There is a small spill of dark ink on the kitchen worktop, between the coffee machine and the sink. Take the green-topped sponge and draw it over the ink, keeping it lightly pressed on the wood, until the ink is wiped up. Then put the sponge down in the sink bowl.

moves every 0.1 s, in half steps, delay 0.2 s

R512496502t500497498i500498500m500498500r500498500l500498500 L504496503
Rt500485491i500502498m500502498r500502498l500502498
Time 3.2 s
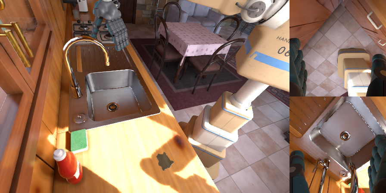C545 R458580433501600501591500459156t500404681i543593684m514593684r486593684l457593684e540512449 L668616224499600500409499541157t500597680i543407683m514407683r486407683l457407683e710565295

Rt500486492i500488504m500488504r500488504l500488504
Rt500490494i500488504m500488504r500488504l500488504
Rt500495497i500488504m500488504r500488504l500488504
Rt500496497i500487503m500487503r500487503l500487503
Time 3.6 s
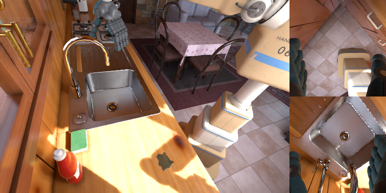C545 R459580433501600501591499459156t500394675i543588685m514588685r486588685l457588685e540512449 L668616224500600501409499541157t500597680i543407683m514407683r486407683l457407683e710565295

Rt500498499i500487503m500487503r500487503l500487503
Ri500487503m500487503r500487503l500487503
Ri500487502m500487502r500487502l500487502
Rt500499500i500487502m500487502r500487502l500487502
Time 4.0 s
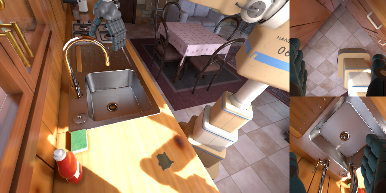C545 R459580433501600501591499459156t500390672i543572689m514572689r486572689l457572689e540512449 L668616224500600501409499541157t500597680i543407683m514407683r486407683l457407683e710565295

Rt500499499i500487501m500487501r500487501l500487501
Ri500487501m500487501r500487501l500487501
Ri500487500m500487500r500487500l500487500
Ri500487500m500487500r500487500l500487500
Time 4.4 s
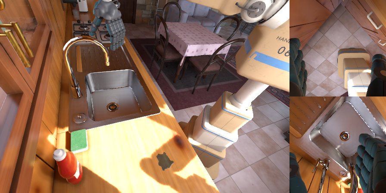C545 R459580433501600501591499459142t500389672i543557691m514557691r486557691l457557691e540512449 L668616224500600501409499541157t500597680i543407683m514407683r486407683l457407683e710564295

Ri500487500m500487500r500487500l500487500
R516496503500500498500t500500501i500487499m500487499r500487499l500487499
R541498499502496490500i500487499m500487499r500487499l500487499
R568502496506494481500t500500501i500487498m500487498r500487498l500487498
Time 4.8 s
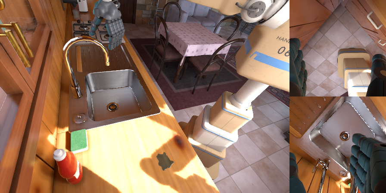C545 R459580433501600501591499459127t500389672i543542691m514542691r486542691l457542691e540512449 L668616224500600500409499541157t500597680i543407683m514407683r486407683l457407683e710565295

R589502490509492473500i500488498m500488498r500488498l500488498
R602500478510492469500i500488498m500488498r500488498l500488498
R605498462509492471500i500488497m500488497r500488497l500488497
R601496449509490475500i500488497m500488497r500488497l500488497
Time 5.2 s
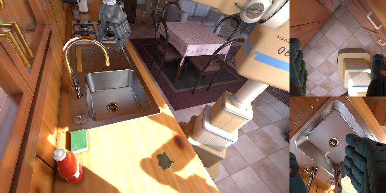C545 R473581431517598506592487463112t500389672i543527689m514527689r486527689l457527689e541510451 L668616224500600500409499541157t500597680i543407683m514407683r486407683l457407683e710565295

R597496438508490481500i500489497m500489497r500489497l500489497
R590494429507490485500i500491497m500491497r500491497l500491497
R583494422504490491500i500494497m500494497r500494497l500494497
R574494416500488498500i500496497m500496497r500496497l500496497
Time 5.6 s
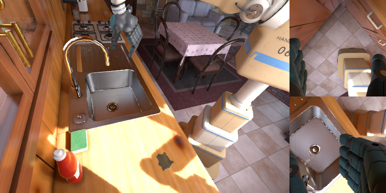C545 R493582418532594516591475468098t500389672i543513686m514513686r486513686l457513686e542506452 L668616224500600501409499541157t500597680i543407683m514407683r486407683l457407683e710564295

R560490407495482505500i500496498m500496498r500496498l500496498
R542486402490480512500i500496497m500496497r500496497l500496497
R518484400485478516500
R493482403482478519500i500497497m500497497r500497497l500497497
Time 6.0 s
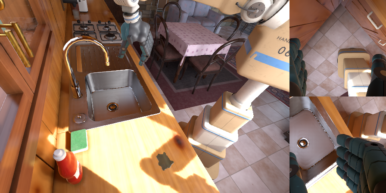C545 R506581399529594520595476479092t500389672i543508683m514508683r486508683l457508683e541509451 L668616224500600500409499541157t500597680i543407683m514407683r486407683l457407683e710565295

R472480409480478521500i500497497m500497497r500497497l500497497 L502498502
R457476413480478523500i500497497m500497497r500497497l500497497
R448474415482480521500i500497497m500497497r500497497l500497497
R446474417484480521500i500497497m500497497r500497497l500497497
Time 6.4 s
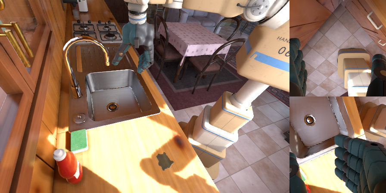C545 R502578377512599511599488498088t500389672i543503679m514503679r486503679l457503679e538521443 L668617224500600500409499541157t500597680i543407683m514407683r486407683l457407683e710565295

R444474417486480522500i500497497m500497497r500497497l500497497
R446472417488480522500i500497497m500497497r500497497l500497497
R450470416490480521500
R453466414492480521500
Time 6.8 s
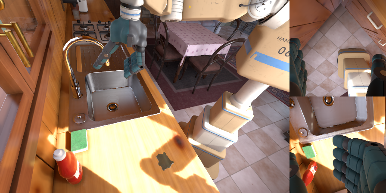C545 R489573358497600500599503513084t500389672i543499676m514499676r486499676l457499676e536532426 L668617224500600500409500541157t500597680i543407683m514407683r486407683l457407683e710565295

R460462409494480523500
R467462413494480523500
R477464429496484520500
R487472451499488514500
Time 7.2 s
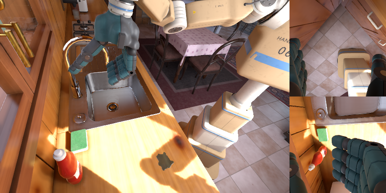C545 R479566337483598493594518528083t500389672i543498674m514498674r486498674l457498674e536535405 L668617224500600500409500541157t500597680i543407683m514407683r486407683l457407683e710565295

R494484477
R501494496499498506500
R501496504
hold
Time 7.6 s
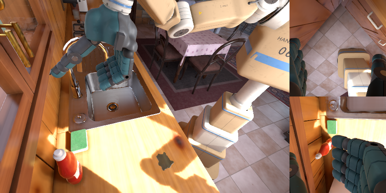C545 R476562328477597491590525535083t500389672i543498674m514498674r486498674l457498674e538534393 L668617224500600500409499541157t500597680i543407683m514407683r486407683l457407683e710565295

hold
R506502501 L504502501
R506510501e504512480 L504510501e491500494
R506518503e504520480 L504518503e491512494
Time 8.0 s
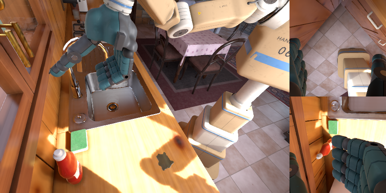C545 R475562328475596491590526535083t500389672i543498674m514498674r486498674l457498674e538534393 L668617224500600500409499541157t500597680i543407683m514407683r486407683l457407683e710565295

R503526505e504528480 L503524505e491518494
R503530505e503532482 L504530503e491522494
R503538505e503538482 L504540503e491526494
R506544503e505542483 L504548503e489530494
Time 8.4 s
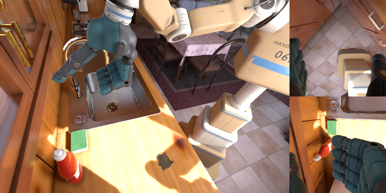C545 R476568328475596491590526535083t500389672i543498674m514498674r486498674l457498674e538539393 L668622224500600500409499541157t500597680i543407683m514407683r486407683l457407683e710569295

R506546501e505544483 L504546503e489530494
R506540503e504540480 L504540503e491530494
R504534503e504538480 L504536503e491528494
R504532503e504536480 L504534503e491528494
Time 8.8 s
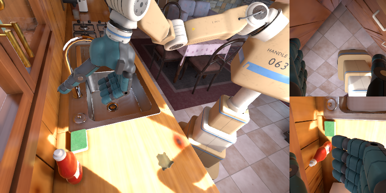C545 R476578328476597491590526535083t500389672i543498674m514498674r486498674l457498674e538548394 L668633224500600501409499541157t500597680i543407683m514407683r486407683l457407683e710579296

R504536503e504538480 L504536503e491528494
R504534503e504538480 L502536502e491528492
R504536503e503540482 L502538502e491530492
R506538503e503540482 L504538503e491530494
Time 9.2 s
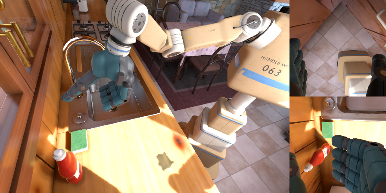C545 R476587328475596491590526535083t500389672i543498674m514498674r486498674l457498674e538557394 L668641224500600500409499541157t500597680i543407683m514407683r486407683l457407683e710588296

R506538503e503540482 L504538503e491530494
R504534503e504538480 L504536503e491530492
R504532503e502538480 L504534503e491530492
R506536503e503540482 L504536503e491530492
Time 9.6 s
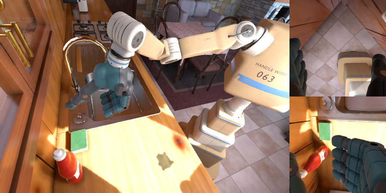C545 R476596328475596491590526534083t500389672i543498674m514498674r486498674l457498674e538566394 L668651224500600501409499541157t500597680i543407683m514407683r486407683l457407683e710597296

R506536503e503540482 L504538503e491530492
R504536503e501538482 L504536503e491530492
R504532501500500500500e502538480 L502534502e491530492
R504536501e501540482 L502538502e491532492
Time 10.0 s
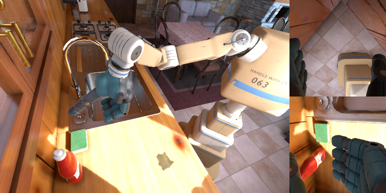C545 R476605328475597491590526535083t500389672i543498674m514498674r486498674l457498674e538575394 L668659224500600501409499541157t500597680i543407683m514407683r486407683l457407683e711606295

R504538503e501542484 L504540503e491532492
R504536503e501540486 L504536503e493532493
R504534503e501540484 L504534503e493532493
R504534503e501540484 L504536503e491532492
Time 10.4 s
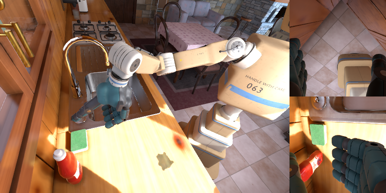C545 R476614328476597491590526535083t500389672i543498674m514498674r486498674l457498674e537584394 L668668224500600501409499541157t500597680i543407683m514407683r486407683l457407683e711616295

R504534503e501538486 L504536501e491532492
R504534503e501538486 L502534500e491532492
R504534503e501540486 L502534502e491532492
R504532503e501538486 L502534502e493532493
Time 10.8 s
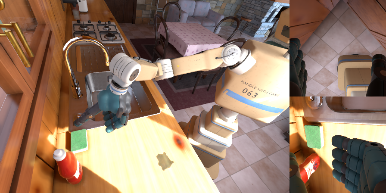C545 R476622328476597491590526535083t500389672i543498674m514498674r486498674l457498674e537593394 L668677224500600501409499541157t500597680i543407683m514407683r486407683l457407683e711625295

R504532503e501538486 L504534501e493532493
R504532503e501540486 L504534501e494532491
R504532503e499540486 L502532502e494534491
R504526503e499538486 L502528502e494534491
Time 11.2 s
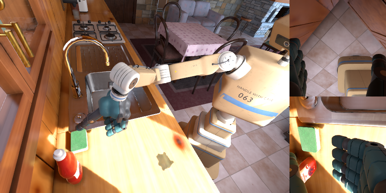C545 R476631328476597491590526535083t500389672i543498674m514498674r486498674l457498674e536601395 L668685224500600500409499541157t500597680i543407683m514407683r486407683l457407683e711634294

R504518503e499530484 L502518500e494528491
R504508503e501520484 L502510500e494514491
hold
hold
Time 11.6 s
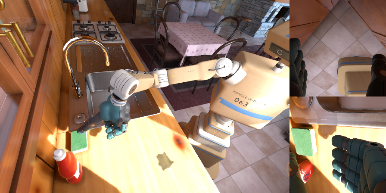C545 R476637328476597491590526535083t500389672i543498674m514498674r486498674l457498674e535608395 L668691224500600500409500541157t500597680i543407683m514407683r486407683l457407683e711644294

R504498503
hold
hold
R481504494
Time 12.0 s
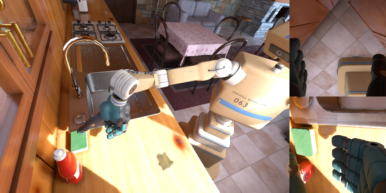C545 R476637328476597491590526535083t500389672i543498674m514498674r486498674l457498674e535609395 L668691224500600500409499541157t500597680i543407683m514407683r486407683l457407683e711644293

R457508488
R444512482498500500500
R442512481 L504498503
R454516487500500502500
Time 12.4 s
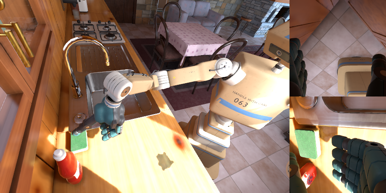C545 R469638326476597491590525535083t500389672i543498674m514498674r486498674l457498674e536608390 L668691224500600500409499541157t500597680i543407683m514407683r486407683l457407683e711644293

R467520492
R483524495
R492526499
R498526500
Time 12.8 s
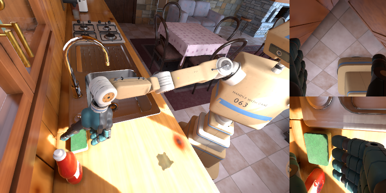C545 R459643322477597490591525534083t500389672i543498674m514498674r486498674l457498674e538601379 L668691224500600500409500541157t500597680i543407683m514407683r486407683l457407683e711645294

R502528502
R504526503
R504522503
R506512503
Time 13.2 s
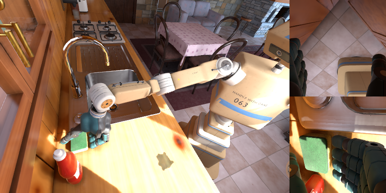C545 R457650322476597490590526534083t500389672i543498674m514498674r486498674l457498674e538603377 L668691224500600500409499541157t500597680i543407683m514407683r486407683l457407683e711645294

R506506503
hold
hold
Rt500501501
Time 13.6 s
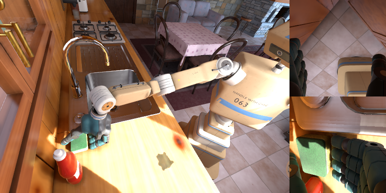C545 R457652322475596491590526534082t500389672i543497673m514497673r486497673l457497673e539604377 L669691224500600500409499541157t500597680i543407683m514407683r486407683l457407683e711645293

Rt500512507
Rt500499499i500496496m500496496r500496496l500496496
Ri500493495m500493495r500493495l500493495
Rt500497498i500491494m500491494r500491494l500491494
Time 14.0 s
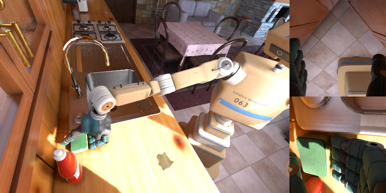C545 R457652322475596491590526534078t500393675i543497673m514497673r486497673l457497673e539604377 L668691224500600500409499541157t500597680i543407683m514407683r486407683l457407683e711645293

Rt500501500i500491493m500491493r500491493l500491493
Ri500495496m500495496r500495496l500495496
Rt500503501i500500498m500500498r500500498l500500498
Rt500504501i500503500m500503500r500503500l500503500
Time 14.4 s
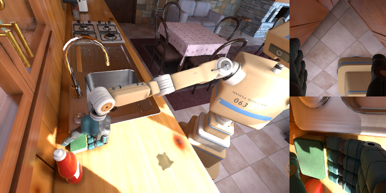C545 R457653322476597490590526534069t500392673i543487666m514487666r486487666l457487666e539604377 L668691224500600500409500541157t500597680i543407683m514407683r486407683l457407683e711645293

Rt500505502i500503501m500503501r500503501l500503501
Rt500506503
Rt500508503
hold
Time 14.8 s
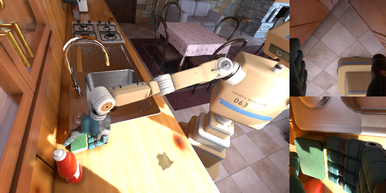C545 R457653322476597490590526534067t500396675i543489666m514489666r486489666l457489666e539604378 L668691224500600500409499541157t500597680i543407683m514407683r486407683l457407683e711645293

Rt500507502
R509494506t500507502
R511494506t500508502
R509492506t500508502
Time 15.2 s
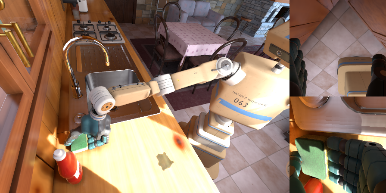C545 R457653322476597490590526534061t500402677i543489666m514489666r486489666l457489666e539604378 L668691224500600500409499541157t500597680i543407683m514407683r486407683l457407683e711645293

Rt500508502
Rt500508502
R508496503t500509502
Rt500509501
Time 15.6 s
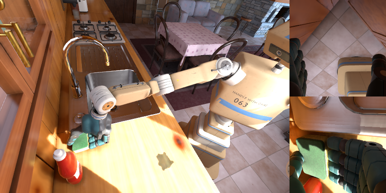C545 R458653322476597490590526534055t500409679i543490666m514490666r486490666l457490666e538605379 L668691224500600501409499541157t500597680i543407683m514407683r486407683l457407683e711645293

Rt500509501
Rt500509501
Rt500508501
R506492503 L502492500
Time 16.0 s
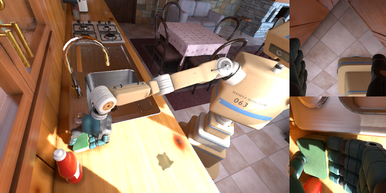C545 R458653322476597490590526534050t500414679i543490666m514490666r486490666l457490666e538605379 L668691224500600501409499541157t500597680i543407683m514407683r486407683l457407683e711645293

R506482503e506474479 L502482500e491476494
R505470505e508458479 L502470500e492462497
R506456503e510446479 L502460502e492450499
R508450503e510440477 L504454503e490446498
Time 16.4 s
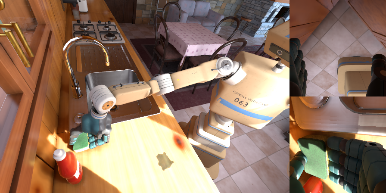C545 R458651322476597490590526534047t500417679i543490666m514490666r486490666l457490666e538604379 L668689224500600500409499541157t500597680i543407683m514407683r486407683l457407683e711643293

R508446503e508438477 L504448503e491444496
R508452503e510442479 L502452502e491446496
R508456503e510444479 L502458500e491446496
R508456503e510444479 L502460502e491448496
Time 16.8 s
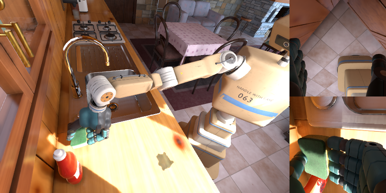C545 R458640322476597490590526534047t500418679i543490666m514490666r486490666l457490666e539594378 L668679224500600500409499541157t500597680i543407683m514407683r486407683l457407683e711634294

R508458503e510444479 L502460502e492450499
R507458505e510444479 L504458503e492448499
R507458505e510442481 L504460501e492448497
R507458505e510444479 L504462501e491448496
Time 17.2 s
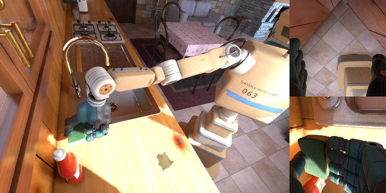C545 R458632322476597490590526535047t500418679i543490666m514490666r486490666l457490666e540584377 L668671224500600500409499541157t500597680i543407683m514407683r486407683l457407683e711624294

R509460506e508444479 L504460503e491450496
R509460504e510444481 L502460502e490450498
R509456504e508440479 L502456502e491446496
R509456506e508440479 L504458503e491446496
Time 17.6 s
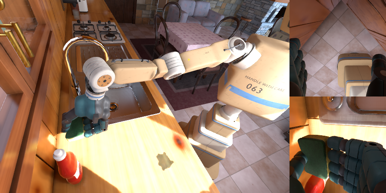C545 R458624322476597490590526534047t500418679i543490666m514490666r486490666l457490666e541574376 L668662224500600500409499541157t500597680i543407683m514407683r486407683l457407683e711615294

R509456506e508440481 L504458503e491446496
R509458506e508440479 L504460503e491446496
R509456506e508440479 L504458503e491446496
R511458506e508442481 L504460503e491446496
